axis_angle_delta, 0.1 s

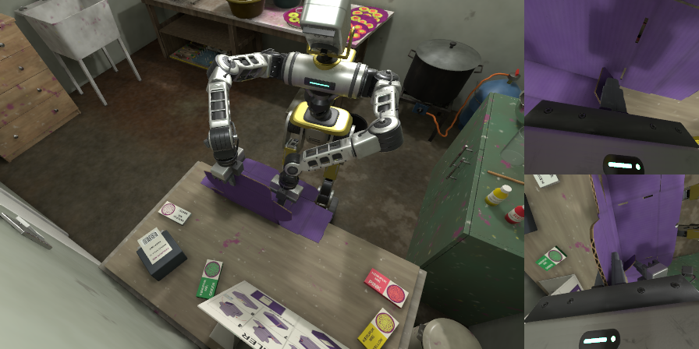R 565 -150 241, -5 1 -100, -99 14 5, 2. L 509 -5 73, 28 -12 -95, 13 99 -8, 0. Base. Camera 994 172 969, -54 -27 -80, -39 92 -5

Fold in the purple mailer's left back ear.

right position: 0.1 0.0 -0.1; rotation: -0.48 -0.82 -0.31 0.6; gripper: 0.0
left position: 1.7 -2.3 -0.4; rotation: 0.54 -0.84 -0.08 6.5; gripper: 0.0
base: 0.0 0.0 0.0
